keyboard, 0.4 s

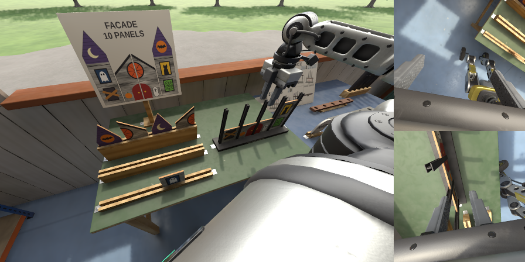R 261 275 417, 1 100 1, 31 0 -95, 33. L -481 -9 11, 0 100 0, 80 0 60, 110. Base. Head -37 47. Camera 551, 0 73 68, 100 0 0

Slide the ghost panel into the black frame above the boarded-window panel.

R> a82 s47
